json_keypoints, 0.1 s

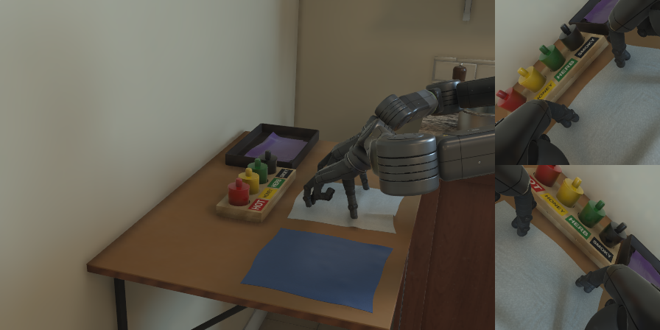R 486 -45 919, 2 0 -100, 98 20 2, 96, tips 15 -11 124, 24 104 125, 7 104 125, -10 40 66, -21 39 60. L 472 115 922, 2 -1 -100, -98 20 -2, 96, tips 15 10 124, 24 -103 125, 7 -104 126, -10 -40 66, -21 -39 59. Base. Camera 145 1395 1531, 37 -86 -36, -92 -40 1
{"right": {"points": [484.3, -44.8, 1038.9, 429.7, -56.3, 917.9, 543.3, -32.9, 920.0], "thumb": [15.3, -10.5, 123.6], "index": [24.1, 103.6, 125.1], "middle": [6.5, 104.1, 125.2], "ring": [-9.8, 40.5, 66.0], "little": [-21.0, 39.5, 59.6]}, "left": {"points": [470.0, 116.1, 1041.6, 415.1, 127.1, 920.7, 528.7, 103.7, 922.6], "thumb": [14.7, 9.6, 123.7], "index": [23.7, -103.3, 124.8], "middle": [6.7, -104.2, 125.5], "ring": [-9.8, -40.0, 66.4], "little": [-21.3, -39.2, 59.5]}, "base": [0.0, 0.0, 0.000]}

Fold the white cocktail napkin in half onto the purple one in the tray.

{"right": {"points": [484.2, -44.8, 1034.8, 429.7, -56.2, 913.7, 543.3, -32.8, 916.0], "thumb": [15.1, -10.5, 123.6], "index": [24.0, 103.7, 125.3], "middle": [6.5, 103.7, 125.2], "little": [-21.1, 39.5, 59.3]}, "left": {"points": [469.1, 115.9, 1036.5, 414.2, 126.8, 915.5, 527.8, 103.4, 917.5], "thumb": [14.7, 10.2, 123.4], "index": [23.6, -103.7, 124.7], "middle": [6.6, -104.5, 125.5], "ring": [-9.8, -40.1, 66.5], "little": [-21.0, -39.4, 59.8]}, "base": [-0.1, 0.1, 0.000]}
